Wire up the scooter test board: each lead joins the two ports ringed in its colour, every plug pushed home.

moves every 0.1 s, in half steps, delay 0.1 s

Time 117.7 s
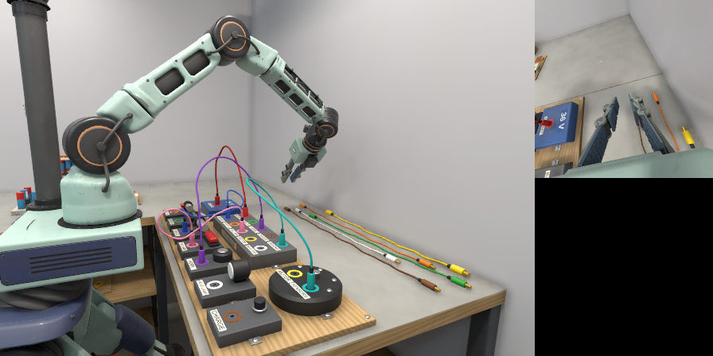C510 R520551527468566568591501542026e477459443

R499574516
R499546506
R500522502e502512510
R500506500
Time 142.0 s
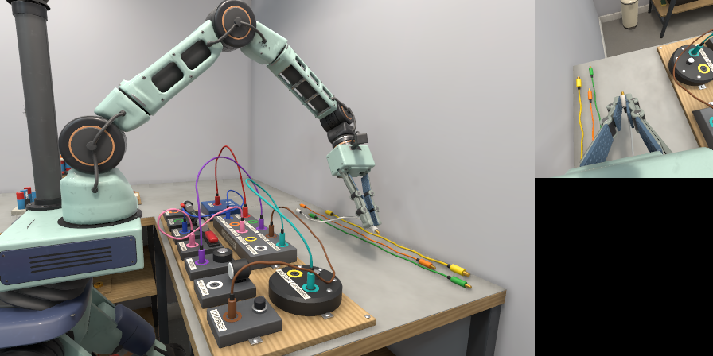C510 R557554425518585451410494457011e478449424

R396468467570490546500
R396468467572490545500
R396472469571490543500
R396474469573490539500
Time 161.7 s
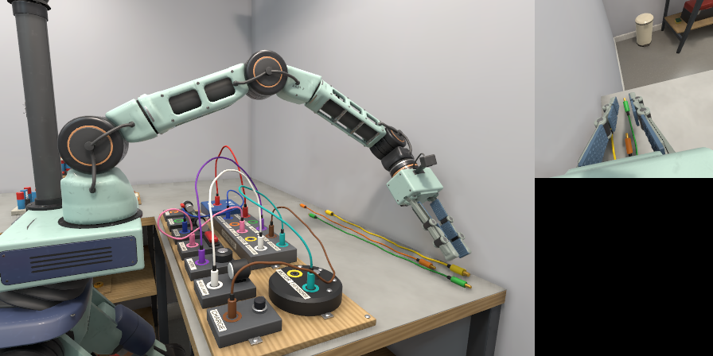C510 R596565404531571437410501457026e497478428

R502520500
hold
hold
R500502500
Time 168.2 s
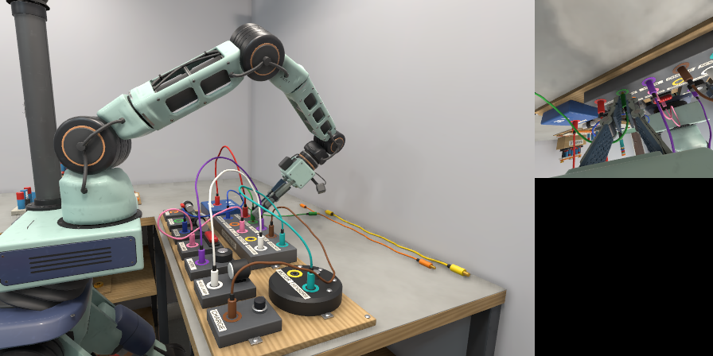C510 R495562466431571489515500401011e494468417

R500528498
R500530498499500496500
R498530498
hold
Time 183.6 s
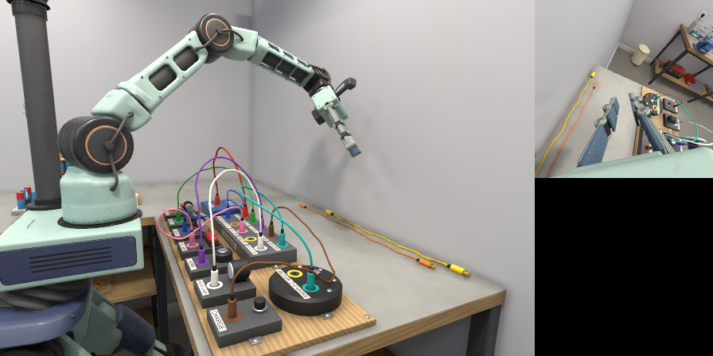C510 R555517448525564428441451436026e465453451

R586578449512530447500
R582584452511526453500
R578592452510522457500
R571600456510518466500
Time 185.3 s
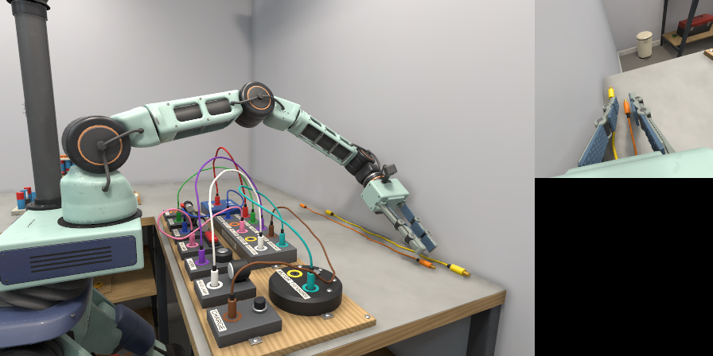C510 R590569424535558426409501458026e490492452

R498532502
R500528502500500500500
R500522500
R500516500
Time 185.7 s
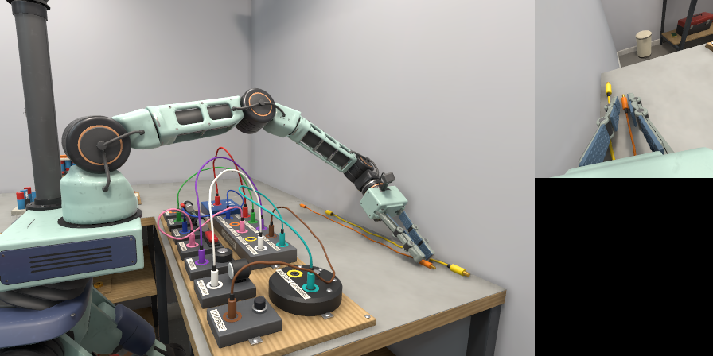C510 R590575425535557426409501459020e491496453

hold
R500504500
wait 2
R500504500502500500480
hold
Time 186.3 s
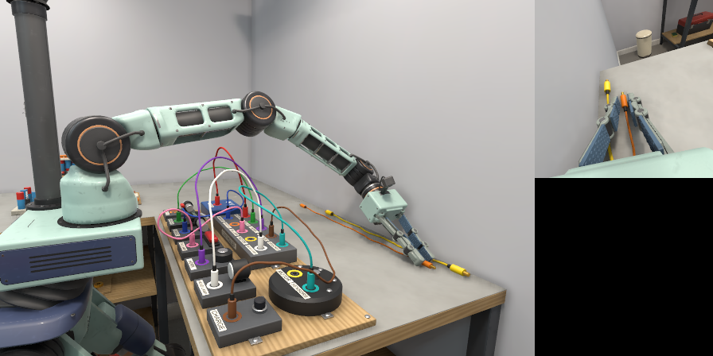C510 R590577425535557426409501459020e491497453

hold
hold
hold
hold
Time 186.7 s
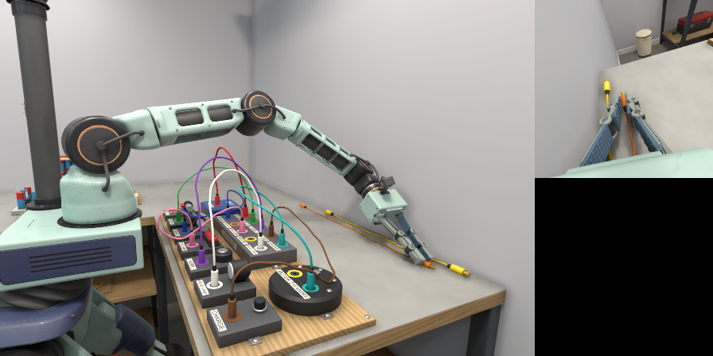C510 R590577425535558426409502459011e491497453

hold
hold
R500476502
R496446503
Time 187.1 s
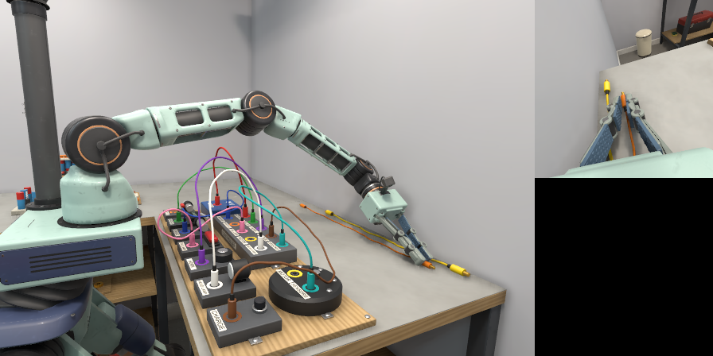C510 R590577425535558426409502459011e491497453

R484410503503500504500
R472392505506500509500
R457384510513500516500
R443384513519498523500
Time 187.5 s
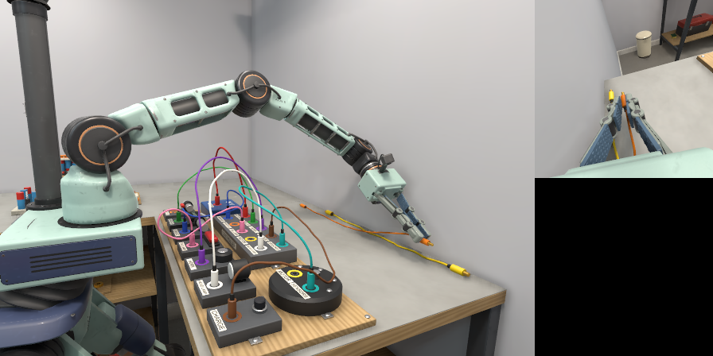C510 R587560426534560428409500458011e487482452

R433394513526496532500
R426402516534494538500
R418412518538492540500
R408420520540490541500
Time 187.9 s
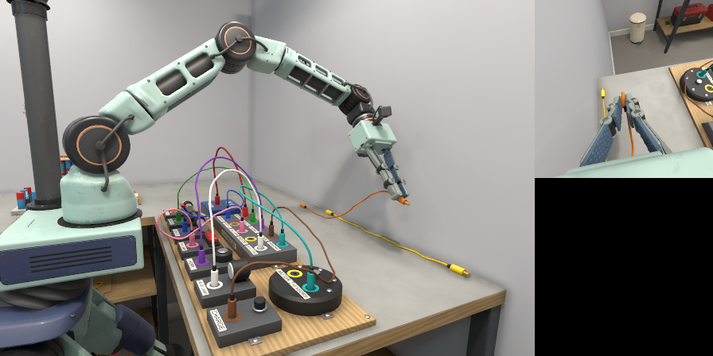C510 R573537429522578442412490453011e478458440

R401438523542490541500
R393454527544490540500
R385470526544488538500
R383478528546488538500
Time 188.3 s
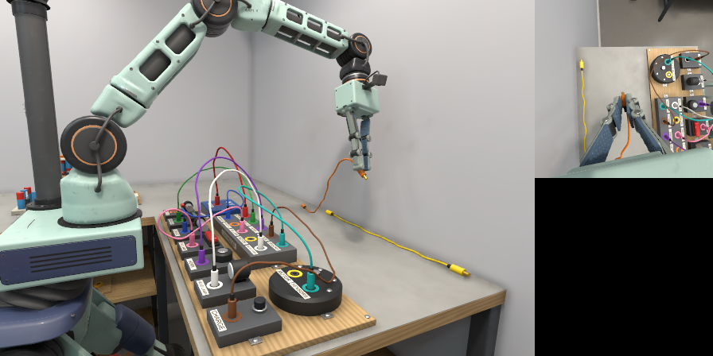C510 R552522433501595470421482441011e470443425

R379482529548488538500e456464453
R381484529550488535500
R384480530547488534500
R384476530547488532500
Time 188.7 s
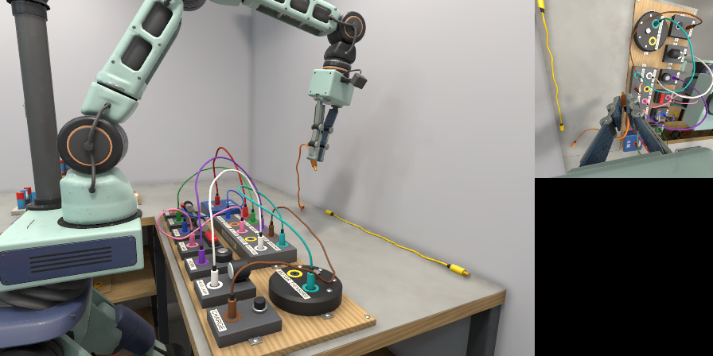C510 R526518439478597502432486428011e459434415

R384484532544490526500
R383500537537492522500
R402540539525494516500
R422582537516496511500
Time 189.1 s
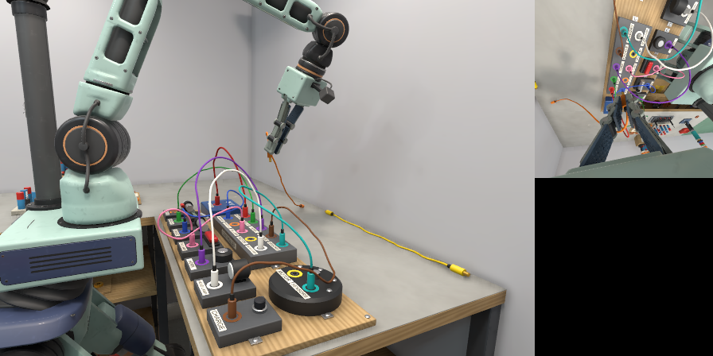C510 R501515446459587528440497420011e448428408

R441610534509498506500
R457614529
R462614528
R466606525
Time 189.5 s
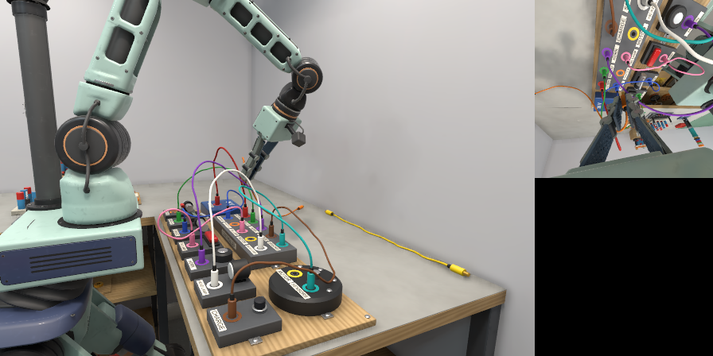C510 R488536453454582534441500419011e451429409

R475586517
R483562509
R493538503
R498518502
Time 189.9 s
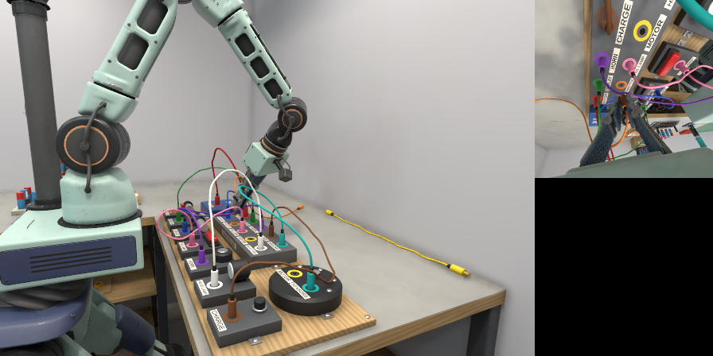C510 R482556457454582534441500419011e459433412

hold
R500500500
hold
hold
hold
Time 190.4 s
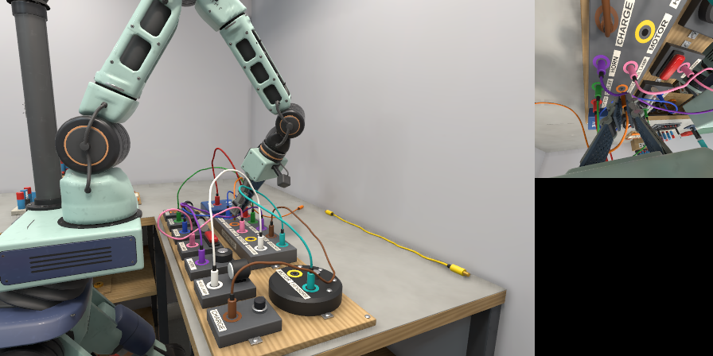C510 R482558457455582534441500419011e460434412

R500506500492500491500
R498510500484500483500
R496510501487500486500
R500508500
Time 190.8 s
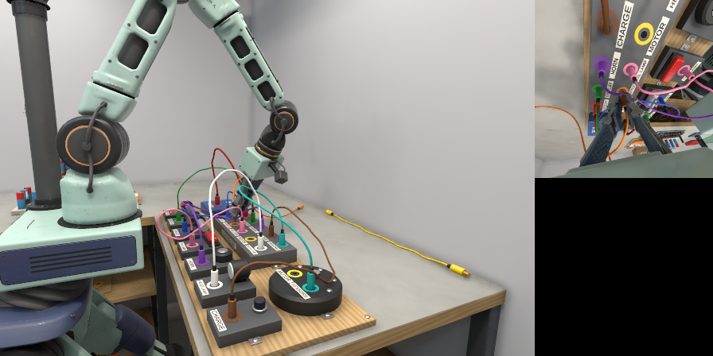C510 R481559457461588528441500419011e457433414

R502510500
R500512500
R498514500
R498518500
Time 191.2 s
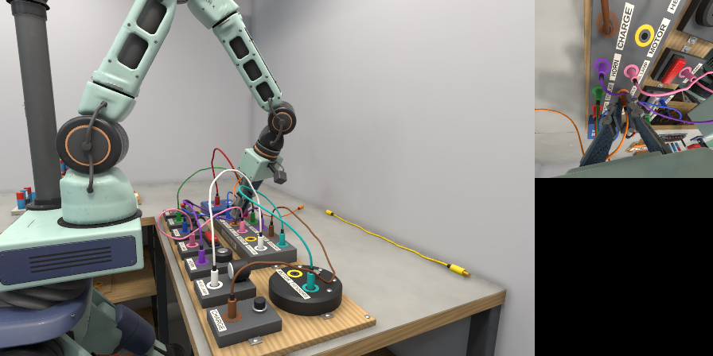C510 R482560457461588528441500419011e457432414

hold
R498518500
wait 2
R498510500
R498500500
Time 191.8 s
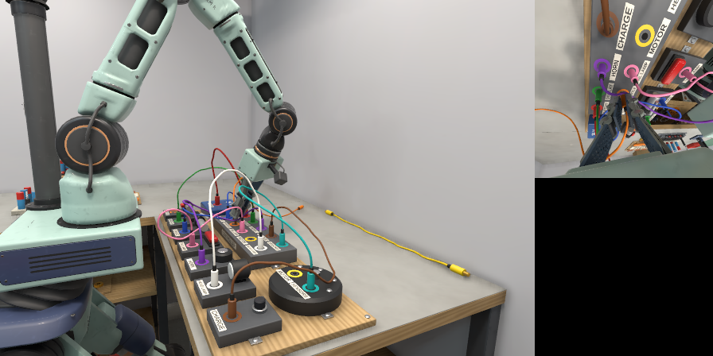C510 R482560457461588528441500419011e457433414

R498492500
R498486500
R500488500
R500492500
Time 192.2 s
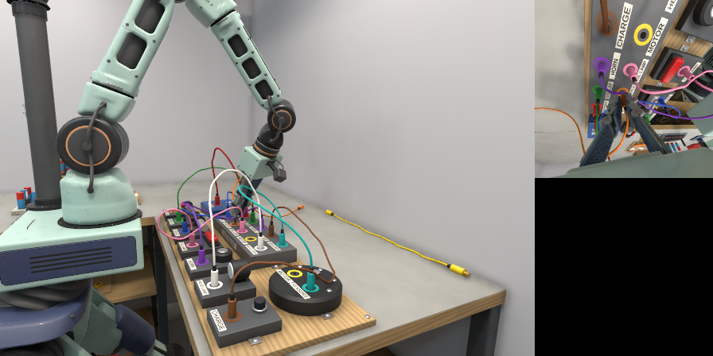C510 R481559457462588527441499419011e455432414

R500496500
hold
hold
hold
R502502500505500503500
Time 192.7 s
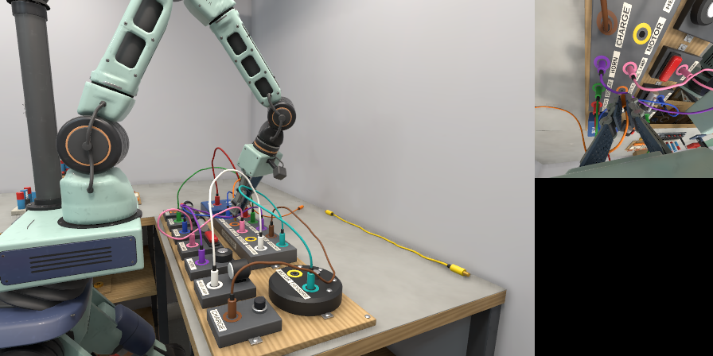C510 R481558457462588527441499419011e454431414

R504504499510500508500
R504508497512500512500
R504508497510500512500
R502506500507500507500
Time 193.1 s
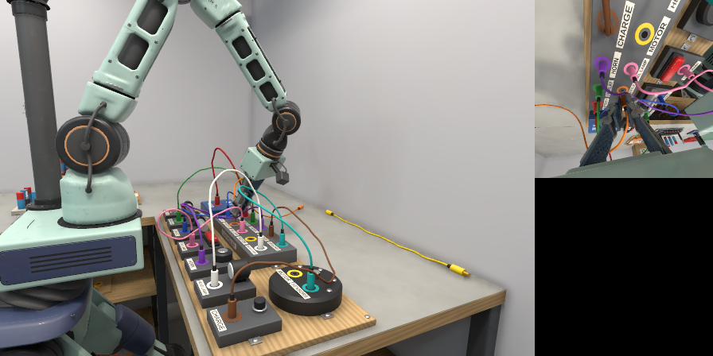C510 R482559457457584532441501419011e459433413

R500506500e507506507
R498510500
R498512500
R500512500
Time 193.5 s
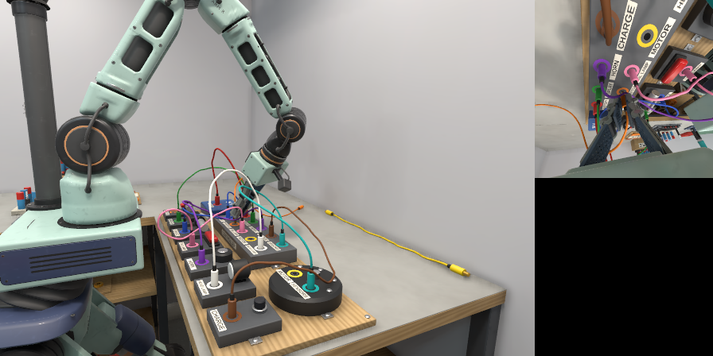C510 R482560457455582535441502419011e462435413

R500512500
hold
hold
R500506500
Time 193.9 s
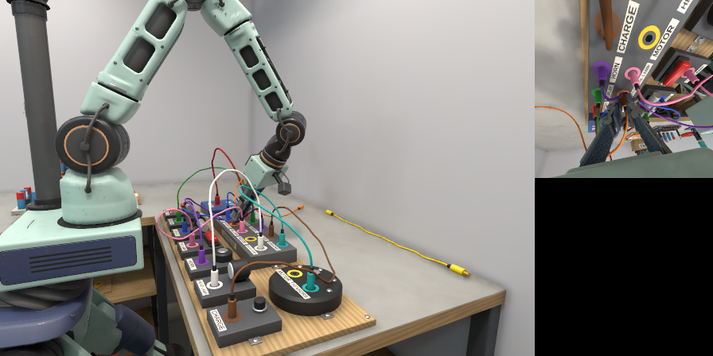C510 R482562457454582535441502419011e463436413

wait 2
R500512500
R500520500
R500522500
R500522500
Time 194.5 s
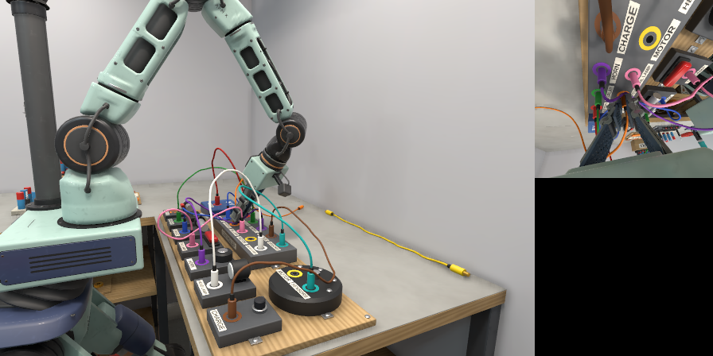C510 R482563457454581535441502419011e464436413

R500520500
hold
hold
R500508500
R500500500
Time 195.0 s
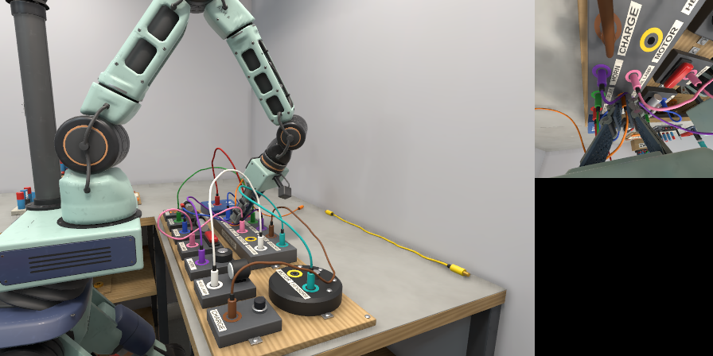C510 R482564457454581536441502419011e465437413

hold
hold
R500500500500500500515
hold
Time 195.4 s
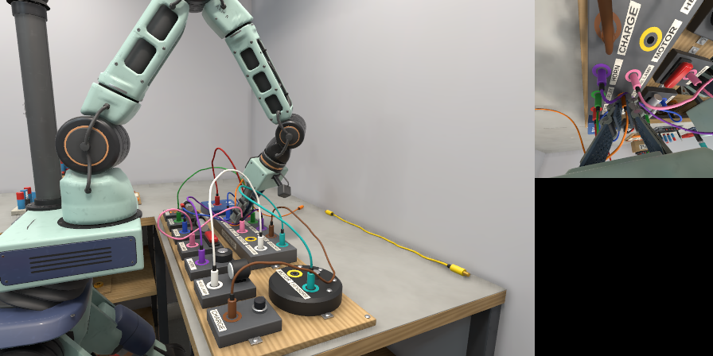C510 R482563457454582535441502419011e464437413

hold
R500500500
R502496498
R512476490
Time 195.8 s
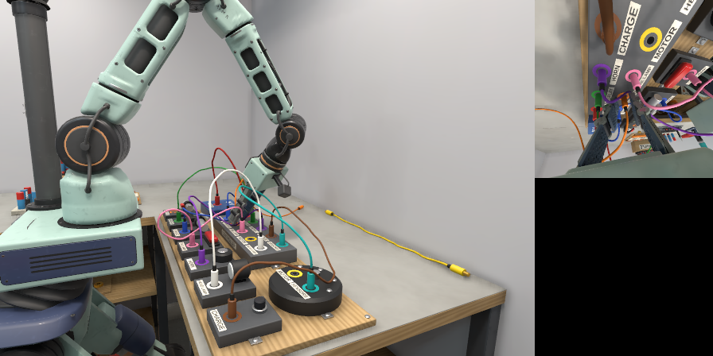C510 R482563457454582535441502419026e464437413

R527452481
R543426471
R557404467498502500500
R563392480494514503500
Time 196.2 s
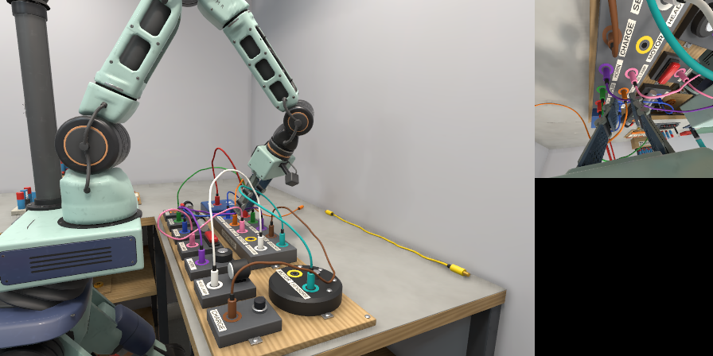C510 R488553453455582535441502419026e460434411

R565390498489530506500
R555410530480554512500
R544432559475574517500
R532456569475584519500
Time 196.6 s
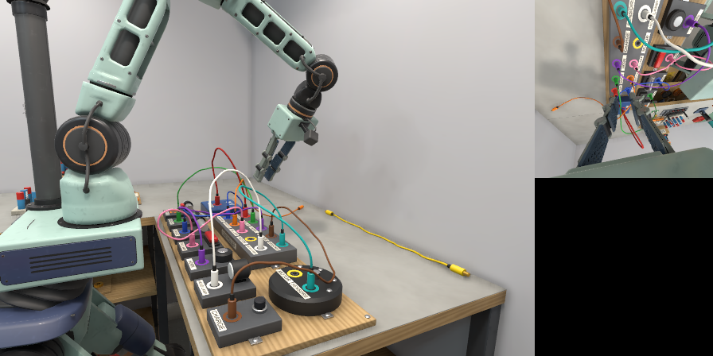C510 R501531453460584537424493435026e454431409

R523470567477588519500
R516480564480588522500
R516486564484590523500
R516492564488590525500
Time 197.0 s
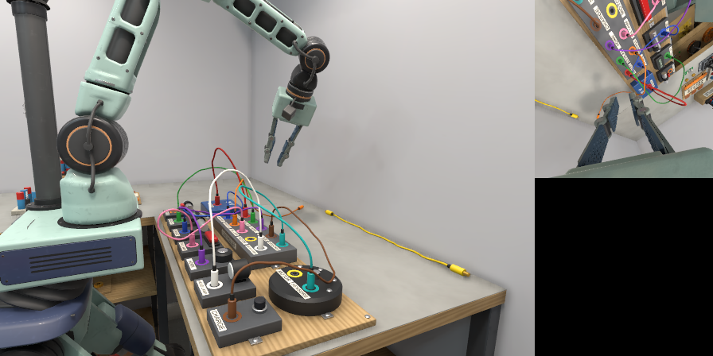C510 R506523467473586544404472495026e448429412

R514492564491590526500
R516494564495588529500
R516498564499588529500
R519502568502590532500
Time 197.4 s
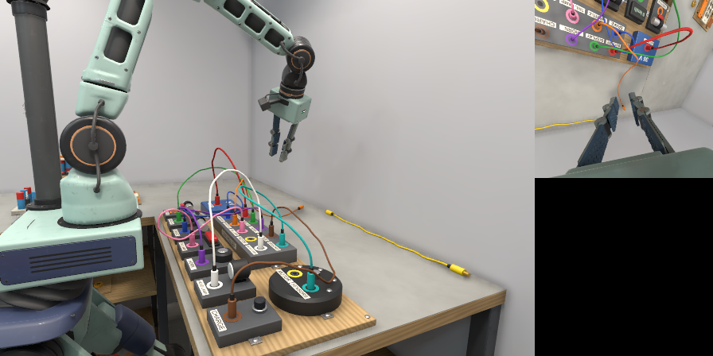C510 R509522481488585551429457556026e444427414

R517504568506588531500
R521508567510586533500
R521510567515586536500
R520518563517584537500
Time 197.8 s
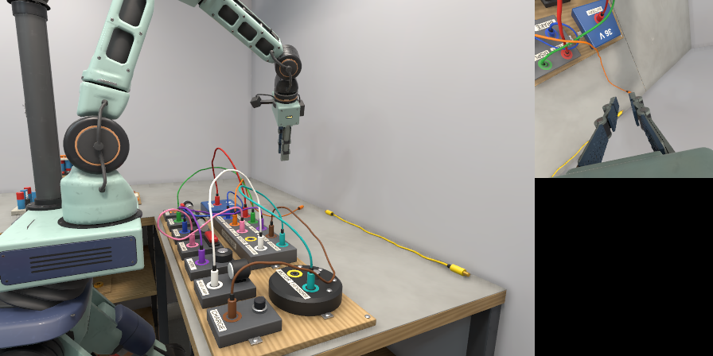C510 R513523496503582557490444582026e442428417

R520524563519582537500
R522526561524580538500
R521530557528580539500
R520536553530578541500
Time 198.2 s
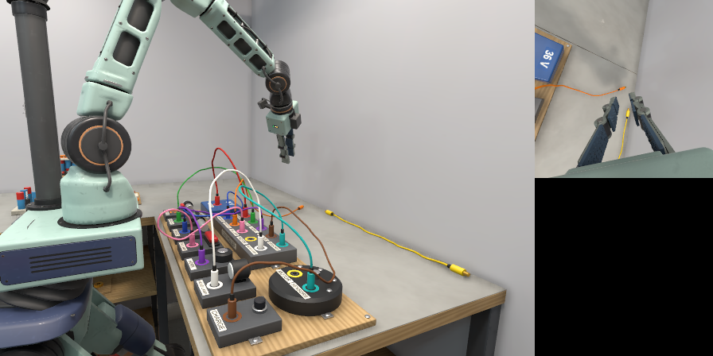C510 R517527510517576562553440559026e444429423

R520542549532574541500e524518532
R520540541531564537500e533520522
R517538533531556533500
R516540530528550531500e524522532
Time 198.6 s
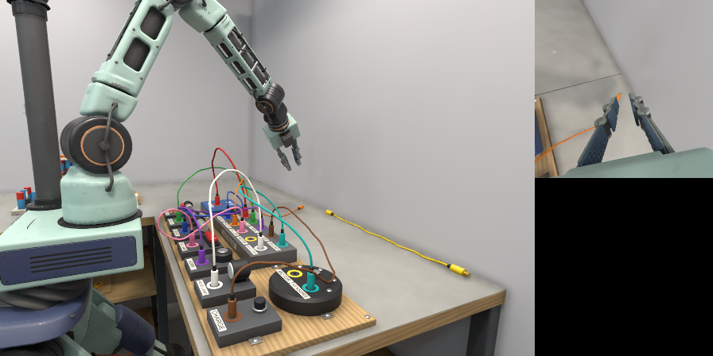C510 R521535521529569567589455508026e449433429

R515550534531548533500e508530564
R518556539533548532500e496538588
R524566540532546529500e502550593
R529584543529536523500e520568592
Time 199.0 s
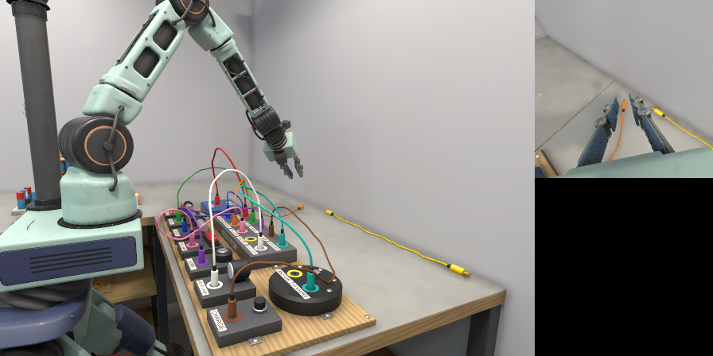C510 R525546529537562569592482466026e452439441

R526600540522526518500
R520588529512514508500
R509562515
R503532506
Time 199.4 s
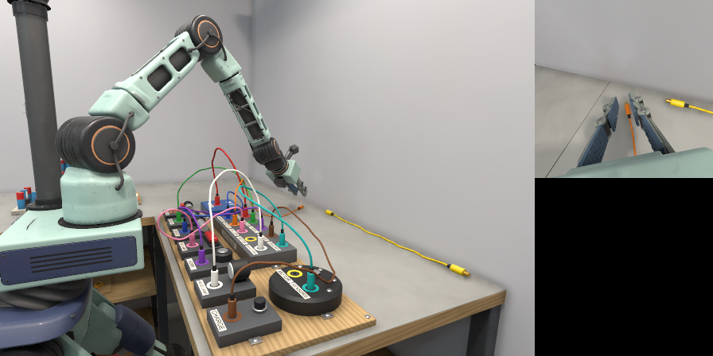C510 R530564537543557570585501447026e457454458

R500514502
R500506500
hold
hold
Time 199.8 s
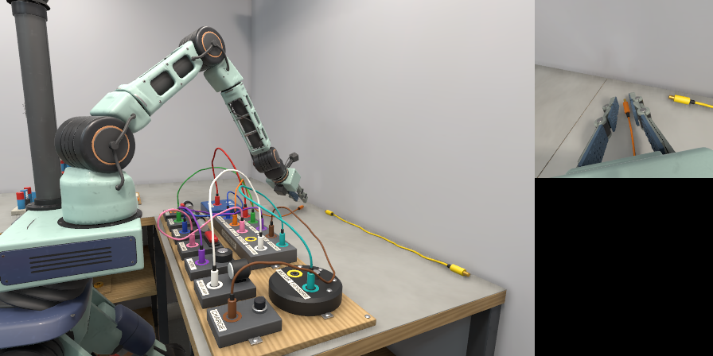C510 R530569538543556570585500447026e458457461

hold
R498510500500498500494
R498522498500496502500
R498528498500496502500
R500526500
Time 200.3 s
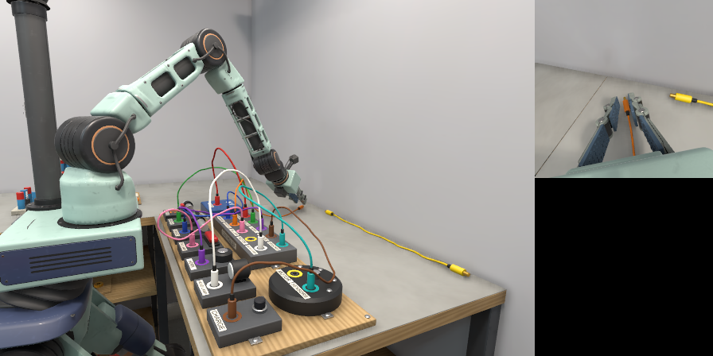C510 R530571538542557571586501448020e459459461

R498522500
R500514500
R500506500
hold
